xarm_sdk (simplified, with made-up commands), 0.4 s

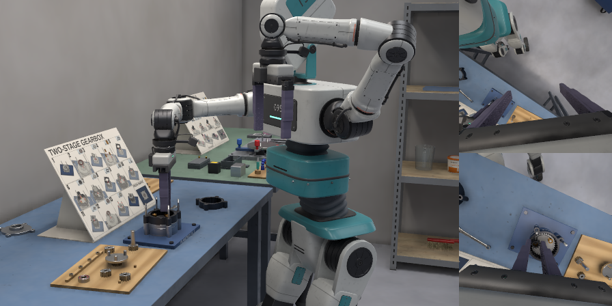R 506 -43 935, 0 0 -100, 50 86 0, 25. L 336 285 1201, 0 0 -100, 0 100 0, 128. Base. Camera 1107 1613 1450, -43 -88 -20, -90 44 0
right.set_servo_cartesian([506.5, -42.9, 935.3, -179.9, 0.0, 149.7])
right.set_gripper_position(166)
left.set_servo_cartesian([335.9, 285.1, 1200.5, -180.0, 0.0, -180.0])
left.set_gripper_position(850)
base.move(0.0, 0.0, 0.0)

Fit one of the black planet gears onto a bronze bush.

right.set_servo_cartesian([507.1, -42.9, 931.5, -179.9, 0.0, 150.2])
right.set_gripper_position(266)
left.set_servo_cartesian([335.8, 285.2, 1200.7, -180.0, 0.0, -180.0])
base.move(0.1, 0.1, 0.0)
